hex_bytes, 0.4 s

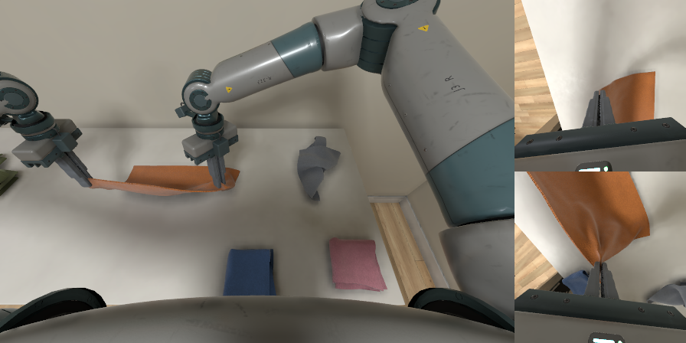R -108 494 307, 0 98 -20, 68 15 72, 5. L -488 493 307, 0 99 -17, 0 17 99, 3. Base. Head 0 55. Camera 1489, 0 82 57, 100 0 0

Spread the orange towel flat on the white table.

74A73C970798865810FFF80170097180B8037FFFFF800800800800800
